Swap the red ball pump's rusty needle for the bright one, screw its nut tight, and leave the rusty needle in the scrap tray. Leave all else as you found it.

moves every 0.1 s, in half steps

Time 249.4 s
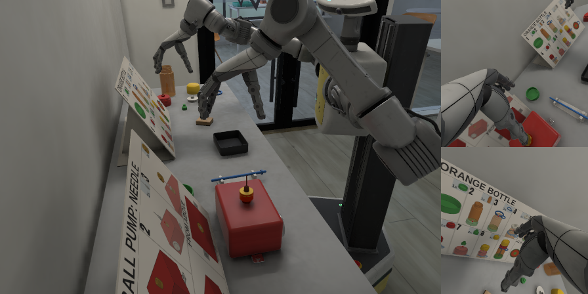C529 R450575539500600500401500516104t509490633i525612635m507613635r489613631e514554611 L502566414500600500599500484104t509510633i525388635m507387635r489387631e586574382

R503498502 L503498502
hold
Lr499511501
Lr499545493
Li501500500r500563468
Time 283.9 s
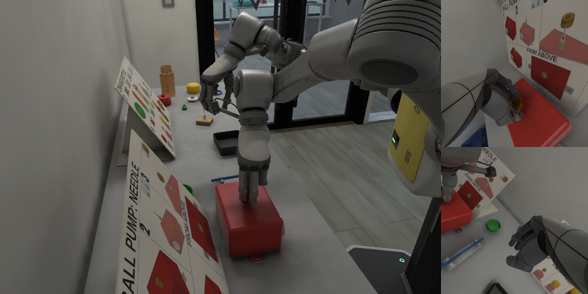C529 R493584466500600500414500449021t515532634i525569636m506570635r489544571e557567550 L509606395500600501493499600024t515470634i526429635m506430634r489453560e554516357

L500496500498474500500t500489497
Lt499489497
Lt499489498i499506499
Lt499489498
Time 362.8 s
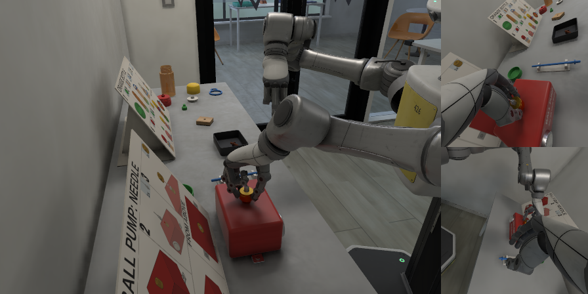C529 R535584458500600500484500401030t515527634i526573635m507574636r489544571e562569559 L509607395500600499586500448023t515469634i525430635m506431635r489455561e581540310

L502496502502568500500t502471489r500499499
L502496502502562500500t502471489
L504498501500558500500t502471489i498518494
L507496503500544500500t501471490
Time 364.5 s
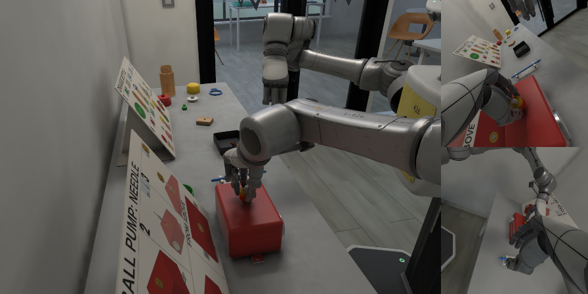C529 R534584458500600501484501401030t515527634i526573635m507574636r489544571e562569559 L508607394498600501537501407021t515468634i526428636m506433635r489454560e579540311

L511498506498512498500t500472489
L511496506498512498500t500472489i497520493
L511496506500512500500t499472489
L511496506500512500500t499472489
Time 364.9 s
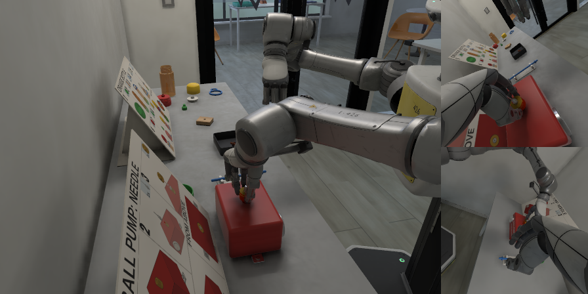C529 R534584458500600501484501401030t515527634i526573635m507574636r489544571e562569559 L508607394498600501530501405021t515468634i525428636m506433635r489454560e578541311

L511496506500512498500t499472489
L511496506500514498500t499472490
L505496503500498502500t499472490
Lt499472490
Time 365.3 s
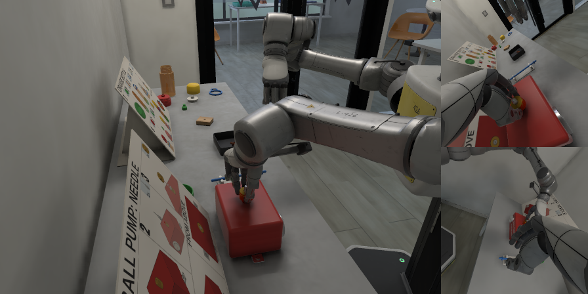C529 R535584458500600500484500401030t515527634i526573635m507574636r489544571e562569559 L508607394497600501529502404021t515469634i525428636m506433635r489454560e578541311

Lt499472489
Lt498472489
Lt498472489
Lt498481494i499513496m500506497
Lt499496499i500503499m500502499
L505494503t500501500i500499500m500499500
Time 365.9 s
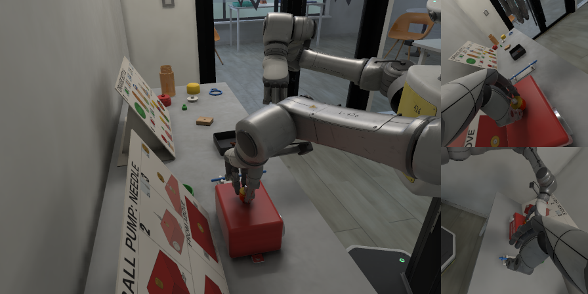C529 R535584458500600501484500401030t515527634i526573635m507574636r489544571e562569559 L508607394497600501529502404024t515470634i525428636m506432635r489454560e578541311

hold
L504494501i500499500m500499500
L502494502t500500499
L502492502t500503500i500496500m500497500
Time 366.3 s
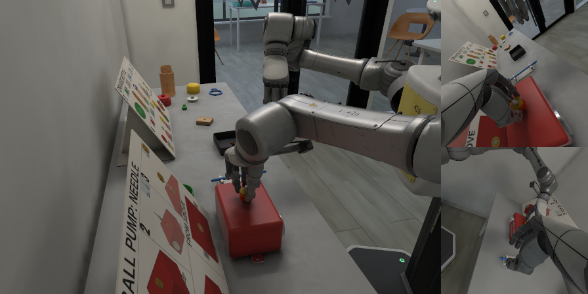C529 R535584458500600500484500401030t515527634i526573635m507574636r489544571e562569559 L508606395497600501529502404027t515472634i525426636m506430635r489454560e578541311

L502482502t499507500i500494500m500491500r500502504
L502472502t498509501i500491500m501487500r500503507
L502458502t499508500i500492500m501489500r500502508
L502444502i500496500r500501506
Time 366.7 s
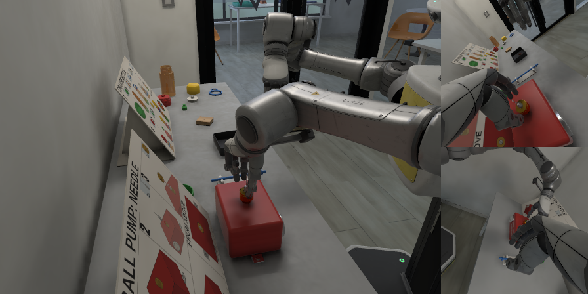C529 R535584458500600500484500401030t515527634i526573635m507574636r489544571e562569559 L508601394497600501529502404046t514480634i525417636m507418635r489457567e579540311

L505422503r500500504
L518408507498500498500e509476506
L547406511e521474502
L571416516499500496500r500500501
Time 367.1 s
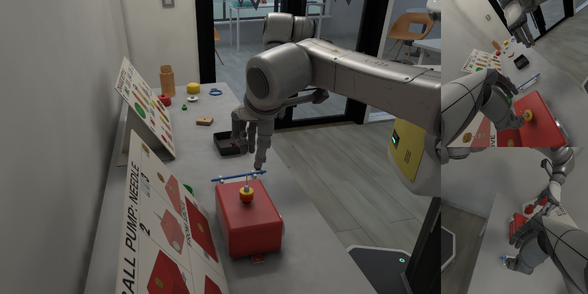C529 R535584458500600500484500401030t515527634i526573635m507574636r489544571e562569559 L514581396497600500529501404050t513482634i525416636m507416635r489457571e583536311

L584428519499500496500
L579442518499500494500
L564456515
L545468511
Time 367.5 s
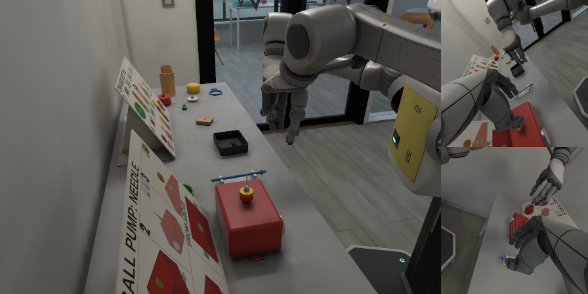C529 R535584458500600500484500401030t515527634i526573635m507574636r489544571e562569559 L529570399500600500529500404050t513482634i525416636m507416635r489457571e589534309

L526484507
L509494504
hold
hold
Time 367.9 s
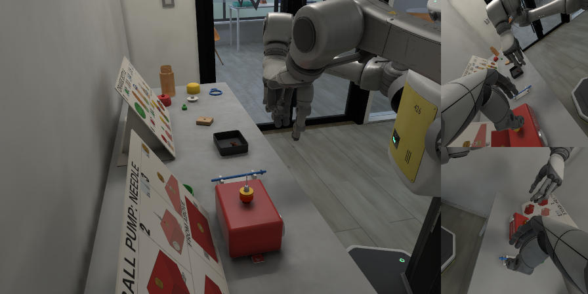C529 R535584458500600500484500401030t515527634i526573635m507574636r489544571e562569559 L531569399500600500529500404050t513482634i525416636m507416635r489457571e590534308

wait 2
L503498504
hold
L503498504
hold
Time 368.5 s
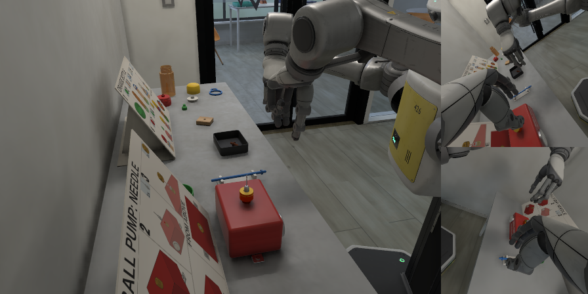C529 R535584458500600500484500401030t515527634i526573635m507574636r489544571e562569559 L531569399501600500529500404050t513482634i525416636m507416635r489457571e590534309

hold
hold
hold
hold
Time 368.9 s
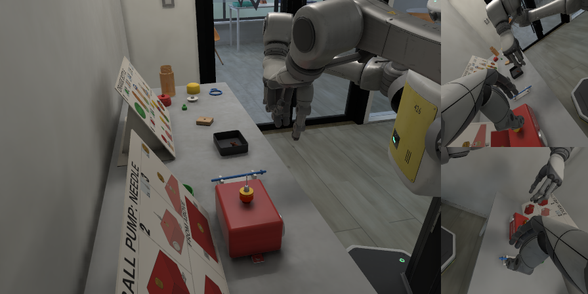C529 R535584458500600500484500401030t515527634i526573635m507574636r489544571e562569559 L531569400501600500529500404050t513482634i525416636m507416635r489457571e590534309

hold
hold
hold
hold
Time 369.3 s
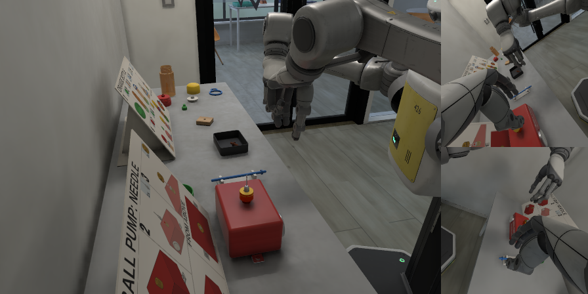C529 R535584458500600500484500401030t515527634i526573635m507574636r489544571e562569559 L531569400501600500529500404050t513482634i525416636m507416635r489457571e590534309

done
